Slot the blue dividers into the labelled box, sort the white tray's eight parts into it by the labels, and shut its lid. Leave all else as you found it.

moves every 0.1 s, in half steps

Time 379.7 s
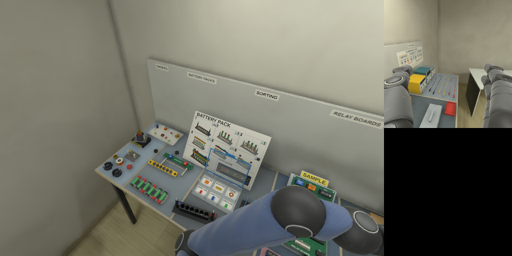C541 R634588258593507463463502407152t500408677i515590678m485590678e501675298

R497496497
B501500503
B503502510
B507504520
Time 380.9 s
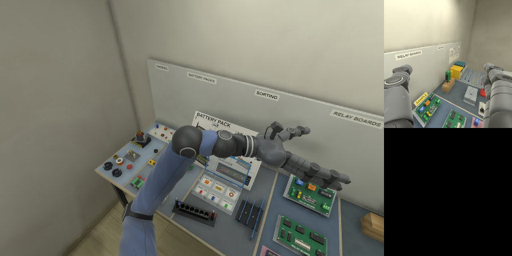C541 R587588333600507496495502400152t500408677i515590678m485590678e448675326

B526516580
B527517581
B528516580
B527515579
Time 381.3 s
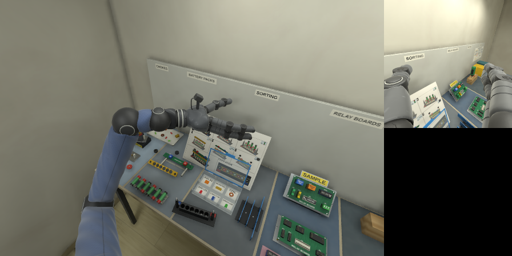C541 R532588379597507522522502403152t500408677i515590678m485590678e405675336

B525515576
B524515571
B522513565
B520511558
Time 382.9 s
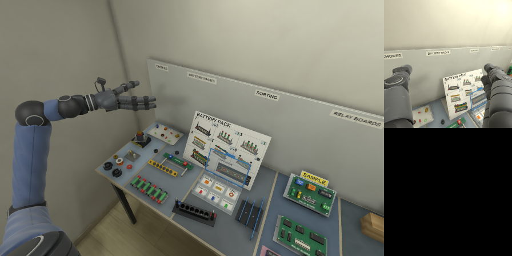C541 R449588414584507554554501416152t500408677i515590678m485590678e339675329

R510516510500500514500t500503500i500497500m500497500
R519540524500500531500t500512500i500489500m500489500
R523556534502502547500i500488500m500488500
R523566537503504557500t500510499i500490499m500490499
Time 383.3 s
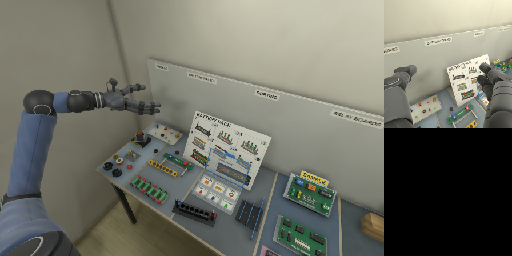C541 R452597419581523553552513415139t500418677i515580679m485580679e335665334

R520564534504506559500t500508499i500490499m500490499
R517560528502508558500t500507500i500489500m500489500
R513550521502510555500t500506500i500488500m500488500
R511542514502512552500t500506500i500488500m500488500
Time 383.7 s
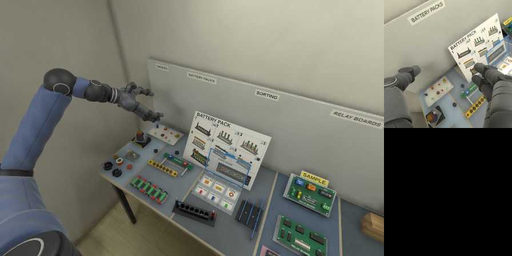C541 R456611426569554549536533413117t500427677i515567678m485567678e332641347

R511532508502514549500t500507500i500488500m500488500e499368550
R511528506501518548500t500508500i500488500m500488500e493346538
R513522501501520548500t500508500i500488500m500488500e502340535
R517518497501522545500t500509500i500488500m500488500e516344538
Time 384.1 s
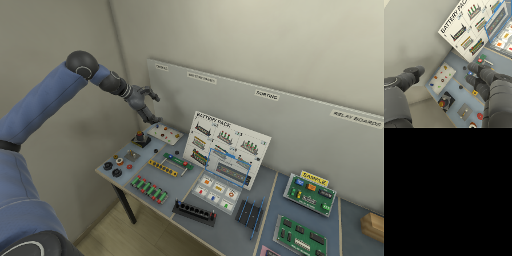C541 R459620428549577541507543410090t500438677i515550678m485550678e331610355

R523514494500524542500t500509500i500488500m500488500e530348535
R528510488499528544500t500510500i500488500m500488500e546350539
R538502484499532544500t500509500i500488500m500488500e564348543
R553502477498536542500t500511500i500488500m500488500e585356547
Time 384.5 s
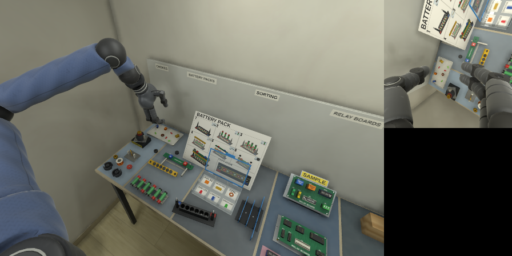C541 R466623426530590532473540412064t500449677i515536678m485536678e340577363

R568502471498540540500t500512500i500488500m500488500e607364548
R586498466496544535500t500512500i500488500m500488500e622376550
R603500458496548533500t500512500i500488500m500488500e634398552
R611504452496546527500t500512500i500488500m500488500e639426552
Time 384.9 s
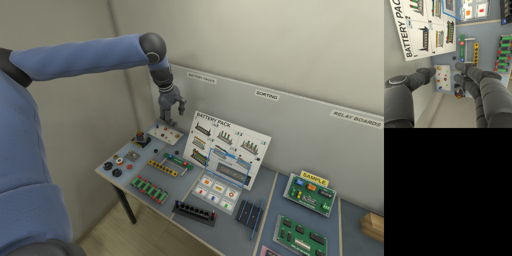C541 R485624418513597522436525427035t500464677i515522678m485522678e365549374

R615506451496544521500t500512500i500495500m500495500
R615508448496542516500t500512500i500495500m500495500
R615512448499540510500t500512500i500497500m500497500
R615514448500538506500t500503499i500496499m500496499
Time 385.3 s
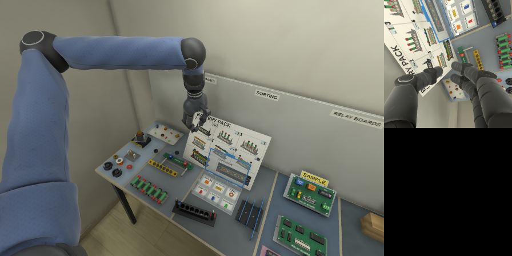C541 R507627409508598517417516447016t500477677i515516678m485516678e393540383

R615516448500536503500t500511495i500489496m500489496
R614520446499534501500t500502499i500499499m500499499
R611524444501534501500t500510497i500494498m500494498
R605528438501534501500t500514495i500491496m500491496
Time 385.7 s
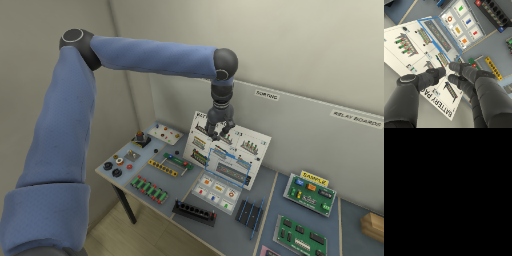C541 R535633397509599514404513474000t500487674i515509676m485509676e417540389

R601530431500534503500t500499502i500504502m500504502
R592536423499534507500t500496503i500503502m500503502
R582544413499534510500t500493504i500508503m500508503
R570552406496534513500
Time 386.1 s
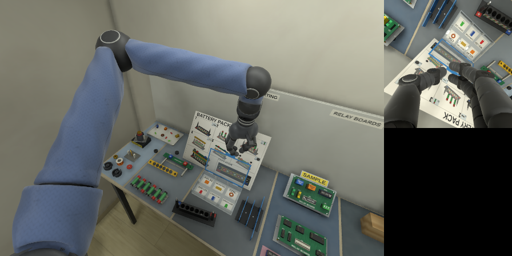C541 R555642380506599511400506499004t500485676i515512677m485512677e441541391

R560554402496536516500
R553556398496536516500
R547560395496536516500
R543562396496534516500
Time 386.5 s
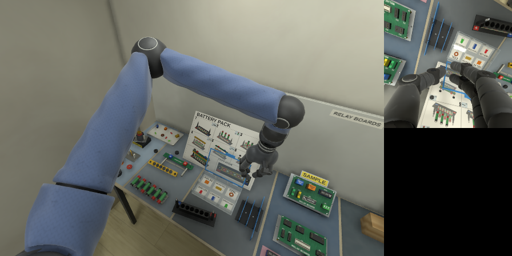C541 R566656359496600508404494526007t500485676i515514678m485514678e467545388

R543562399496532516500
R539556409496530513500
R536550420496526507500
R532540436497520503500
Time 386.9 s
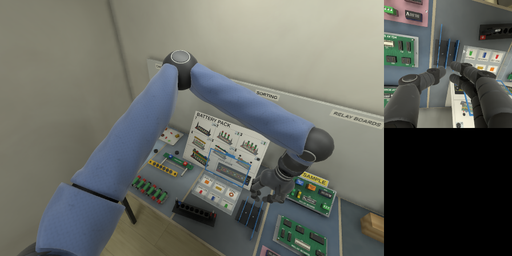C541 R575668340489599507412487545007t500484676i515514678m485514678e490552384

R525530452497514503500e556504474
R515518470499508501500e537488477
hold
hold
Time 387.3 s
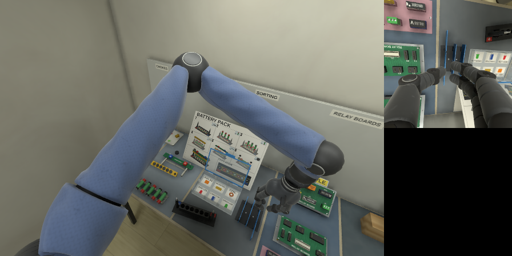C541 R578672335488599507414486550007t500484676i515514678m485514678e498552380

hold
hold
hold
hold
R499494496
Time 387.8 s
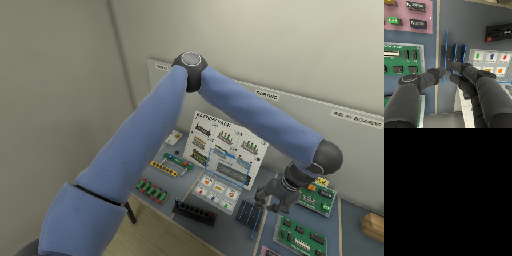C541 R578672336489599507414487550007t500484676i515514678m485514678e497552380

hold
hold
R500502497
R497522497e513484487
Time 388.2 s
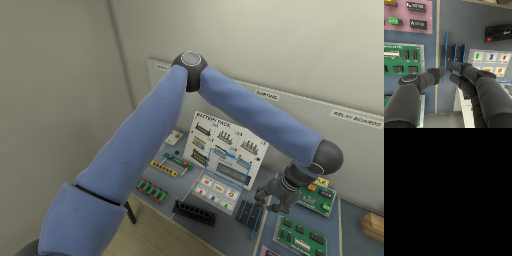C541 R578671335489599507414487550007t500484676i515514678m485514678e498552380

R494546497e521464473
R493564496500502500500e527472473
R491570494e525502486
R493562496
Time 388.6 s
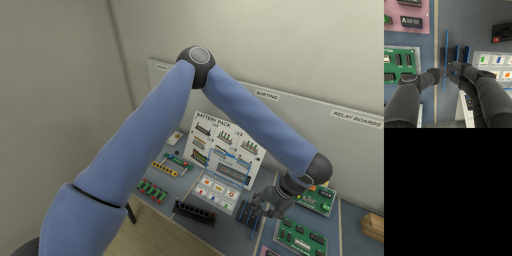C541 R576684335488599507415486551007t500484676i515514678m485514678e502547375

R496550499
R497538497
R497532497
R500528497
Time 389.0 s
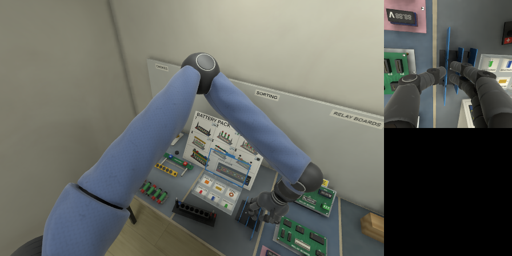C541 R576693335488599507415487551007t500484676i515514678m485514678e505551375

R500526497
R499516499
hold
hold
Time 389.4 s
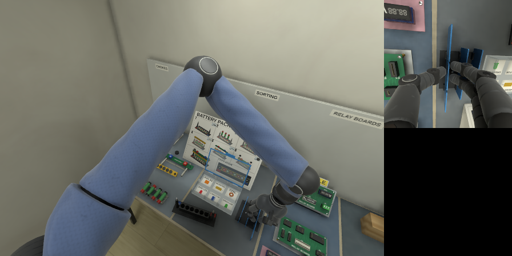C541 R576698335488599507415487551007t500484676i515514678m485514678e507553375

R499496496
hold
hold
Rt500504500i500496500m500496500
hold
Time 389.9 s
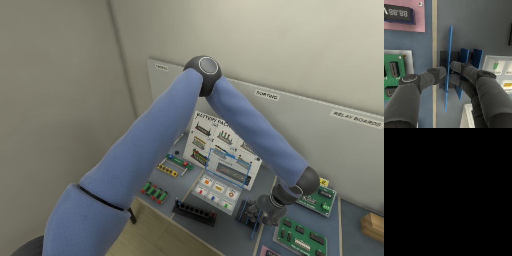C541 R576698335489599507415487551006t500485676i515514678m485514678e506553375

Rt500504500i500496500m500496500
Rt500504500i500496500m500496500
Rt500499500i500500501m500501500
Rt500506497i500495498m500495498
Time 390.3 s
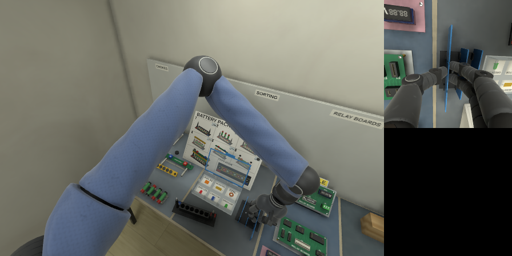C541 R576698335489599507415487551000t500488677i515511679m485511678e506553375

R499492499t500513493i500490495m500490495
R499480499t500518491i500486493m500486494
R500466497
R500456497
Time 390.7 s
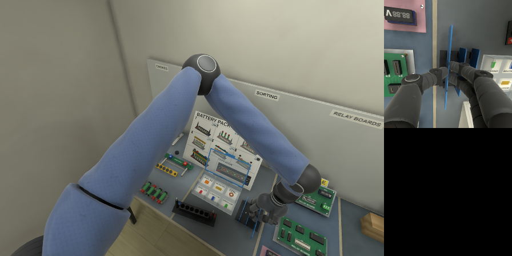C541 R576695335489599507415487551000t500490675i515509677m485509677e505551375

R499454499
R500456500m500487494
R501466499
R500484497
